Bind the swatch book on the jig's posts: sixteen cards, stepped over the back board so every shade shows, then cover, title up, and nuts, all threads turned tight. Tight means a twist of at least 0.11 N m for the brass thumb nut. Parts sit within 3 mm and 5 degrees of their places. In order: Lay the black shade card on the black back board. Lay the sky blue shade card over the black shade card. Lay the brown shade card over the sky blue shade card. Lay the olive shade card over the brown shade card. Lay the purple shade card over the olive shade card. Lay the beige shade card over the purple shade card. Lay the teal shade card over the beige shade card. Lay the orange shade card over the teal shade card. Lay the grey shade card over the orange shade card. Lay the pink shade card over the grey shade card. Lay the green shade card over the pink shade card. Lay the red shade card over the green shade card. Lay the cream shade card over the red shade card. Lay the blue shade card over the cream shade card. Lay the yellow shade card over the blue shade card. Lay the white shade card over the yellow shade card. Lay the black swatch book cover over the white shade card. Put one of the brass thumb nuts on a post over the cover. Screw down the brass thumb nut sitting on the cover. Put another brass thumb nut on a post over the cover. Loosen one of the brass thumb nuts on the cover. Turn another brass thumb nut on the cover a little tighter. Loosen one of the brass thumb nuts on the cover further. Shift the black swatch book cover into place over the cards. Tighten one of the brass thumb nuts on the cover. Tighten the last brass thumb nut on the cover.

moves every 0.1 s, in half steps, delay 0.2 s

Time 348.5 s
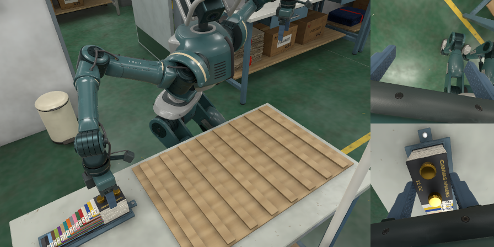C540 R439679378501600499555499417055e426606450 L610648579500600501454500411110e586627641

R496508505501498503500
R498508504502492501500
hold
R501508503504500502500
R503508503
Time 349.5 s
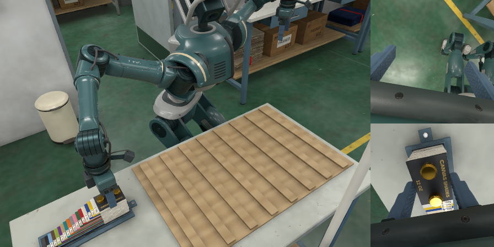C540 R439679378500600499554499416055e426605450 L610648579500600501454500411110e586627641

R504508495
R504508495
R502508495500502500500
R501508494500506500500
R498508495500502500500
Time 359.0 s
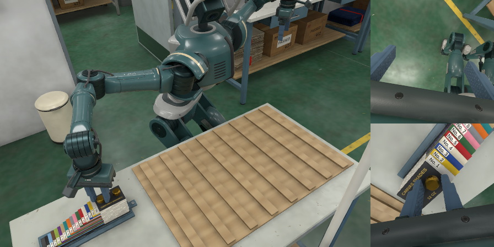C540 R434677375500600501400500505029e420625449 L610648579500600501454500411110e586627641

hold
R501498498500500500471
hold
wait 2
R500500500500508500500
R500500500500550500500
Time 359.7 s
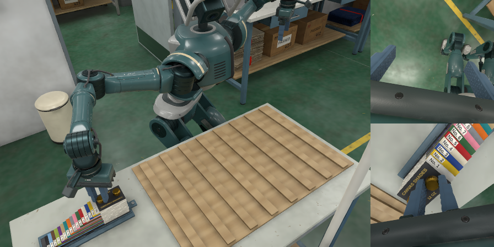C540 R434676375500600501400500505021e420625449 L610648579500600501454500411110e586627641

R500500500498594499500e501492503
R500500500497614501500
R500500500497620501500e502490501
R500500500496620500500
R500500500496622500500
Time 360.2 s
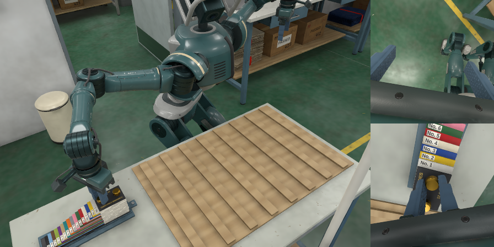C540 R434676375500600501425499566021e420622449 L610648579500600501454500411110e586627641

R500500500496622500500e503484503
R500500500496622498500
R500500500496620498500
R500498500497620501500e504484500
R500498500497620501500
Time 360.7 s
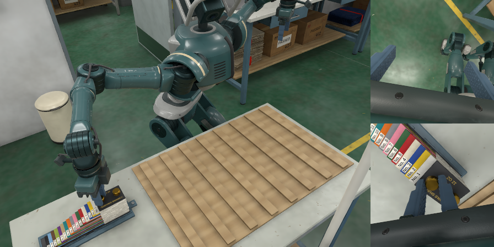C540 R434676375500600501515499599021e421619449 L610648579500600501454500411110e586627641

R500498500497620501500
R500498500495622502500
R500498500497622503500e508478501
R500498500497620501500
R500498500497620501500
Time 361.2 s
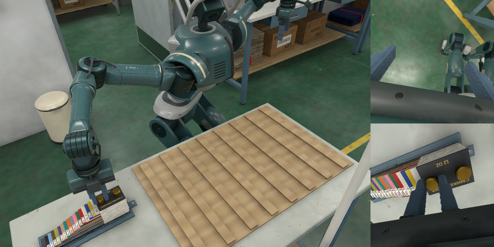C540 R434677375500600501595499530021e423613449 L610648579500600501454501411110e586627641

R500498500497620501500
R500498500497620501500e512474497
R500498500497620501500
R501498498497620501500
R501498498497620501500
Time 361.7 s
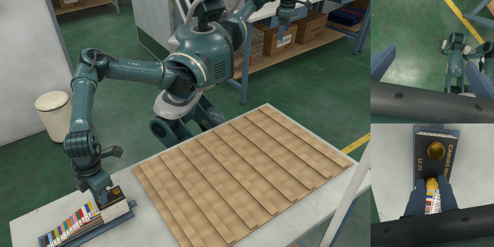C540 R434677375500600501570501429021e426607448 L610648579500600501454501411110e586627641

R500498500496620500500e519470496
R500498500496620500500
R500498500496620500500
R500498500497622501500e528468491
R500496500497612501510
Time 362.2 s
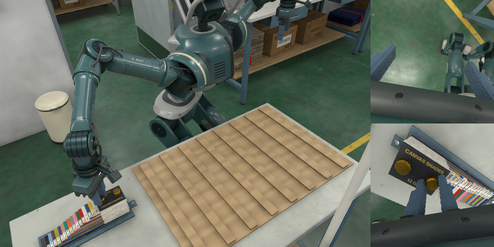C540 R434677375500600501458501409021e433597446 L610648579500600501454501411110e586627641

R498496499497572501509
R500498500
R500502500499504502500
R500502500499492502500
R500500500502450501500
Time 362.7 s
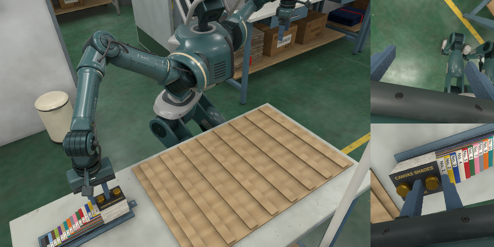C540 R434676375500600501411501454030e437593444 L610648579500600501454500411110e586627641

R500500500503404499500e471530511
R500502500503382499500
R500502500503378499500
R500500500504380502500e474534508
R500500500502380501500
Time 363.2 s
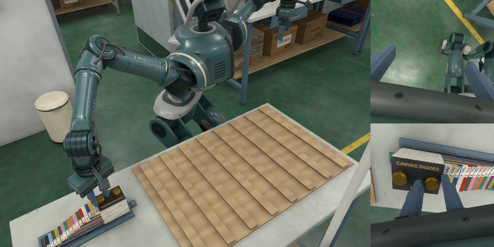C540 R434676375500600501461501408030e431599447 L610648579500600501454500411110e586627641

R500500500502378501500
R500500500502378501500e481532504
R500500500504378500500
R500502500504378500500
R500502500502380501500e486528502
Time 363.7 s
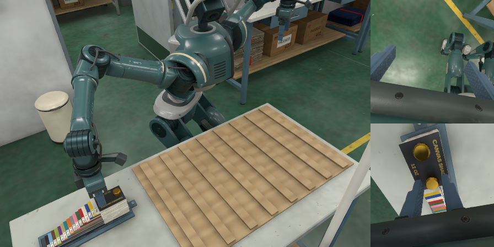C540 R434676375500600500557500418030e427606448 L610648579500600501454500411110e586627641

R500500500502378501500
R500500500503376499500
R500500500503378499500e491526500
R500500500503378499500
R500500500502378501500
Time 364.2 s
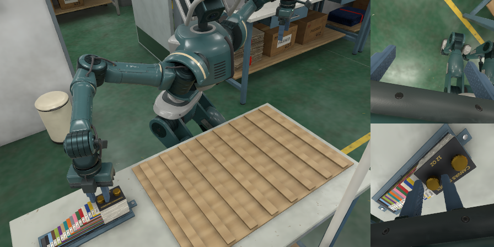C540 R434676375500600501596500527030e423614449 L610648579500600501454500411110e586627641

R500500500502378501500e493520501
R500500500502378501500
R500500500504378502500e495522498
R500502500504378500500
R500502500504378500500
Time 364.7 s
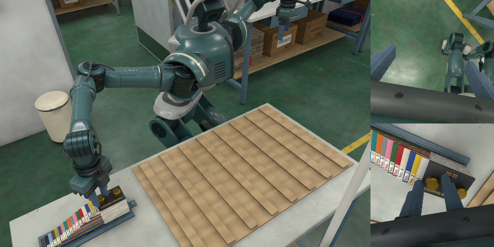C540 R434676375500600500529500596030e421618449 L610648579500600501454500411110e586627641

R500500500503378499500e496518500
R502500501502378501500
R500500500502380501500
R500500500502378501500e497512501
R500500500503386499500
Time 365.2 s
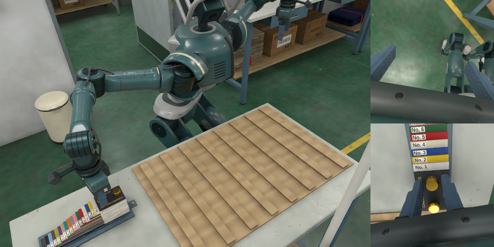C540 R434677375500600500419499559030e420623449 L610648579500600501454500411110e586627641

R500500500503426499500
hold
hold
hold
hold
